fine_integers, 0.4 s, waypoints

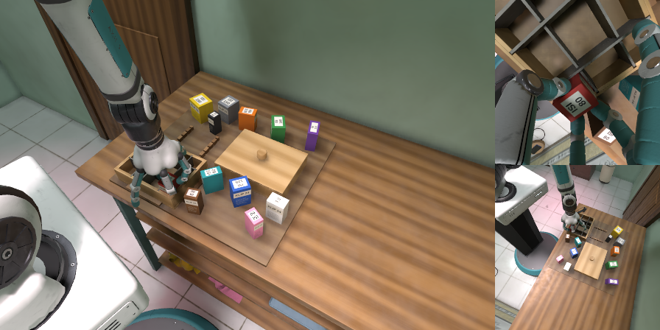R 371 174 84, 10 2 -100, 19 -98 0, 34, tips 0 -26 146, 89 -28 145, 14 19 147, -15 20 146, -89 -29 145. Base. Camera 149 -304 685, 48 46 -75, 68 -73 -1
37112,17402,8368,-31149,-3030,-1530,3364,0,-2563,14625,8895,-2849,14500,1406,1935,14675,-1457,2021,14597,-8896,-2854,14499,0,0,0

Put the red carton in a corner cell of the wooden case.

37132,17269,9058,-31144,-3102,-1521,3727,0,-2793,14646,8907,-2843,14493,1509,2089,14651,-1593,2177,14597,-8907,-2847,14492,0,2,0
